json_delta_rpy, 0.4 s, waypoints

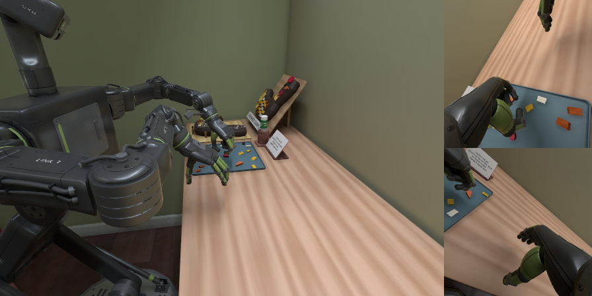R 400 71 87, -1 0 -100, 98 20 -1, 88, tips 15 -5 124, 21 98 125, 4 98 126, -12 99 122, -28 99 105. L 418 313 55, -2 1 -100, -87 49 2, 9, tips 18 -30 106, 18 -64 107, 7 -44 74, -10 -40 66, -22 -39 59. Base. Camera 538 -524 461, -13 90 -41, 99 13 -4

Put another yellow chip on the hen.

{"right": {"position": {"x": 0.3, "y": -0.2, "z": -0.1}, "thumb": {"thumb_x": 0.1, "thumb_y": -0.3, "thumb_z": 0.0}, "index": {"index_x": -0.1, "index_y": -0.4, "index_z": -0.2}, "middle": {"middle_x": 0.0, "middle_y": 0.8, "middle_z": -0.5}, "ring": {"ring_x": 0.0, "ring_y": -0.2, "ring_z": 0.0}, "little": {"little_x": 0.1, "little_y": 0.9, "little_z": -0.1}}, "left": {"position": {"x": -1.7, "y": -0.7, "z": -54.9}, "rotation": {"roll": -0.2, "pitch": -0.6, "yaw": 1.7}, "grip": 0.10, "thumb": {"thumb_x": 0.0, "thumb_y": 0.1, "thumb_z": 0.0}, "index": {"index_x": 0.0, "index_y": 0.0, "index_z": -0.1}, "middle": {"middle_x": 0.0, "middle_y": -0.1, "middle_z": -0.7}, "ring": {"ring_x": 0.0, "ring_y": 0.0, "ring_z": 0.1}, "little": {"little_x": 0.2, "little_y": 0.0, "little_z": 0.0}}, "base": {"forward": 0.0, "left": -0.1, "turn_left": 0.0}}
